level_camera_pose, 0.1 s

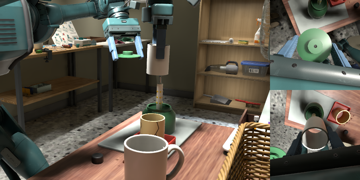R 62 92 780, -1 100 1, 8 1 -100, 57. L -20 123 939, 24 87 -43, -88 0 -48, 80. Camera 318, 0 24 97, 100 -2 0
R516523445499600501508501400057 L495531485524587457412500452080

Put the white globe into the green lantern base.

R518532446500600501508501400053 L495531485524587457412500452076
